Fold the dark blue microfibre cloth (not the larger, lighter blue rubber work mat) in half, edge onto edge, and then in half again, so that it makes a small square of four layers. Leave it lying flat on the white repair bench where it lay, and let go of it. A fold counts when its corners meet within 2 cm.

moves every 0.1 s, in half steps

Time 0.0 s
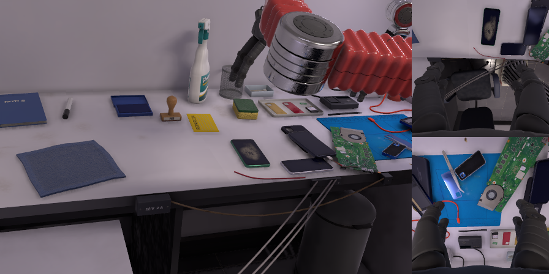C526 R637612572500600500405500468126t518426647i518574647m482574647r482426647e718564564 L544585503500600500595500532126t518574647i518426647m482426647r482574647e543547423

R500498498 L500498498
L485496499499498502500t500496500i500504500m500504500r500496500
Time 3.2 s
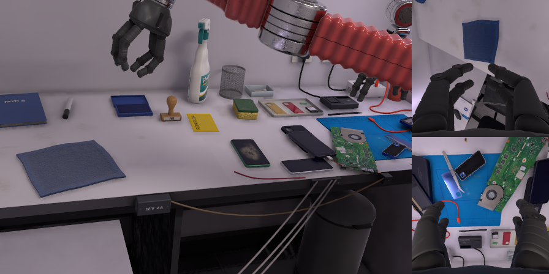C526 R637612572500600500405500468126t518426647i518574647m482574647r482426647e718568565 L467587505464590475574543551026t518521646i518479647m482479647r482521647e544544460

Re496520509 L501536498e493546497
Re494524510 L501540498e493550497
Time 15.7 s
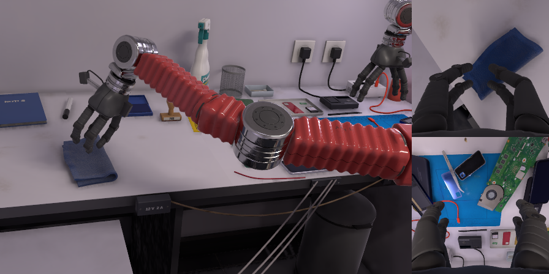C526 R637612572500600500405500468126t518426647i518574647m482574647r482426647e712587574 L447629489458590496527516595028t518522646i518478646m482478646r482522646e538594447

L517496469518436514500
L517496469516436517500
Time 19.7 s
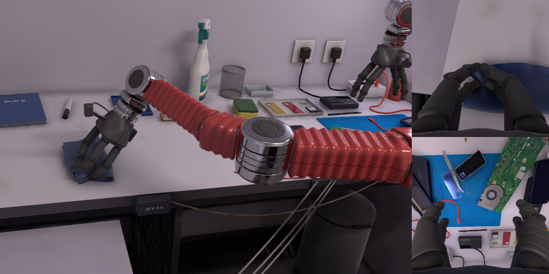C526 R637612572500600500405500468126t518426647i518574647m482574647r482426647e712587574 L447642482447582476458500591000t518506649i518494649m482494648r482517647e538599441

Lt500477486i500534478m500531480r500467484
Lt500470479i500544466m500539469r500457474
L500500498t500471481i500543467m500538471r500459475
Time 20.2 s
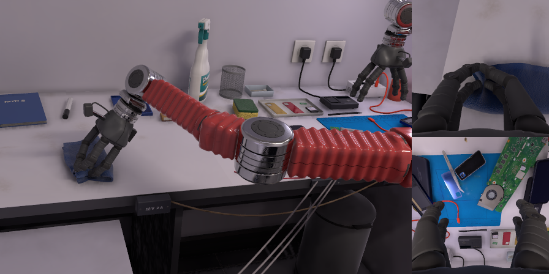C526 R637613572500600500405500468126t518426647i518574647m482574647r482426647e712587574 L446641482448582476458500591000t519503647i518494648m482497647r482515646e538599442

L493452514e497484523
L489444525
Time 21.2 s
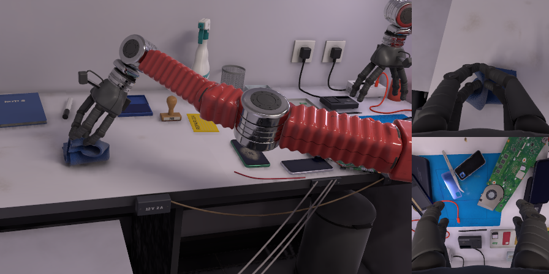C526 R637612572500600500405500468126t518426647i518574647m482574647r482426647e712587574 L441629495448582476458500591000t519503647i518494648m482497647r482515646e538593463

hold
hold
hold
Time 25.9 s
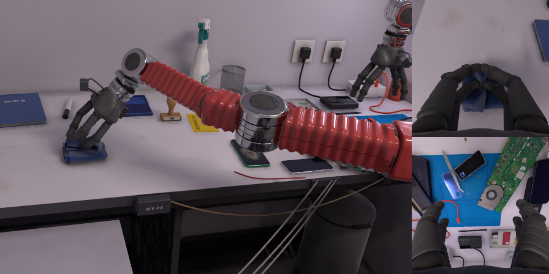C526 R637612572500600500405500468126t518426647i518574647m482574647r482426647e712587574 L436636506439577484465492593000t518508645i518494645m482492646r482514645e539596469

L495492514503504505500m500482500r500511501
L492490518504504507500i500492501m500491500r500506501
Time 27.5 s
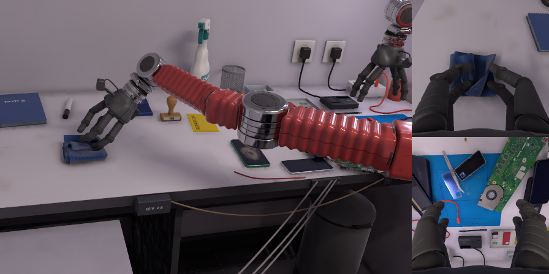C526 R637612572500600500405500468126t518426647i518574647m482574647r482426647e712587574 L440640516435572477463496593028t518522646i518479647m482478646r482522646e541599476

hold
L500480498t500502500i500497500m500497501r500503500
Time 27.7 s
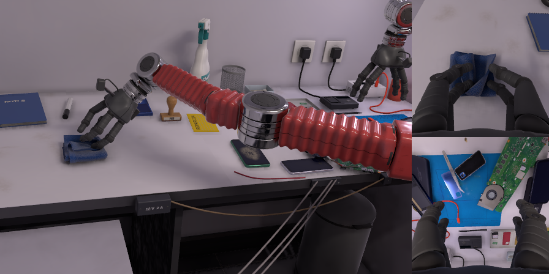C526 R637612572500600500405500468126t518426647i518574647m482574647r482426647e712587574 L440640516435572476463497593028t518522646i518479647m482479646r482522646e541599476

L502454500t500506500i500493500m500492501r500506500
L508424500t500509500i500490500m500487500r500509500
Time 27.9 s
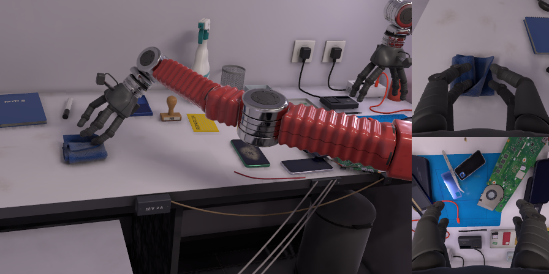C526 R637613572500600500405500468126t518426647i518574647m482574647r482426647e712588574 L441634516435572477463496593035t518526646i518475647m482474647r482525646e541597476

L517404504501498498500t500511500i500489500m500487500r500511500
L538402512502496489500t500511500i500489500m500489499r500512500
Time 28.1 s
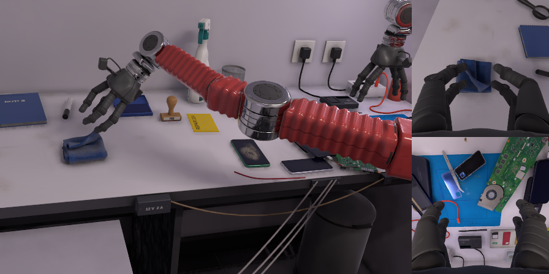C526 R637612572500600500405500468126t518426647i518574647m482574647r482426647e712587574 L443624517436574477462496592049t518533646i518468647m482466647r482532646e541593476

L558416519502496483500t500511500i500488500m500490500r500512500
L560438519502496481500t500511500i500488500m500490500r500512500
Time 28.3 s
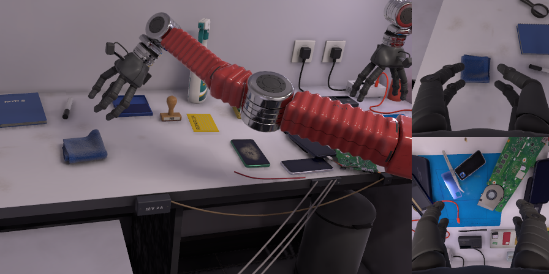C526 R637613572500600500405500468126t518426647i518574647m482574647r482426647e712587574 L450616519442578476460498592062t518540646i518461647m482460647r482539646e542589477

L551456515502496483500t500510500i500489500m500490500r500511500
L531476509502496489500r500507500
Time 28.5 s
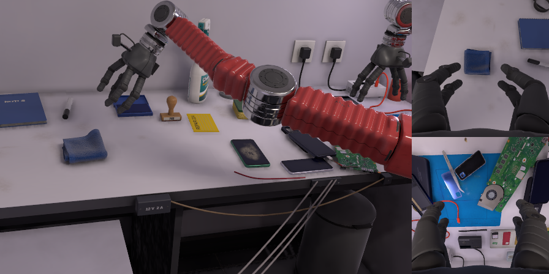C526 R637612572500600500405500468126t518426647i518574647m482574647r482426647e712587574 L453613520446581476459499591073t518545646i518456647m482456647r482544647e543586479

hold
hold
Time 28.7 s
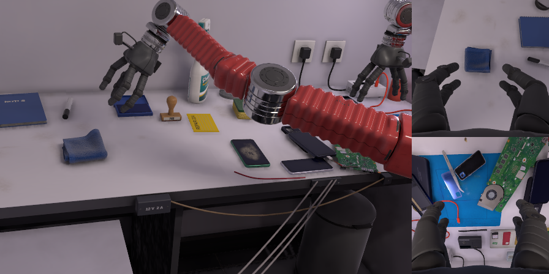C526 R637613572500600500405500468126t518426647i518574647m482574647r482426647e712587574 L455613521447582476459500591079t518548646i518453647m482453647r482547647e543585480

hold
hold
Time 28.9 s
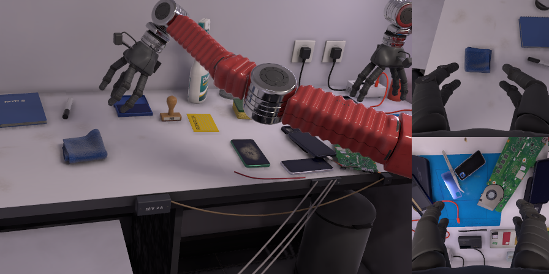C526 R637612572500600500405500468126t518426647i518574647m482574647r482426647e712587574 L455613521447582476459500591079t518548646i518453647m482452647r482547647e543585480

hold
hold
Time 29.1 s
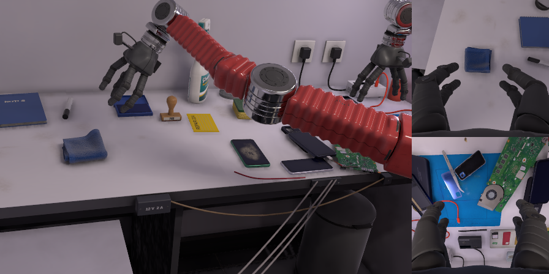C526 R637612572500600500405500468126t518426647i518574647m482574647r482426647e712587574 L455613521447582476459500591079t518548646i518452647m482452647r482547647e543585480

hold
hold
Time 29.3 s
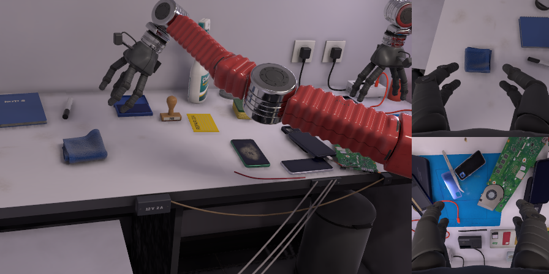C526 R637612572500600500405500468126t518426647i518574647m482574647r482426647e712587574 L455613521447582476459500591079t518548646i518452647m482452647r482547647e543585480

done
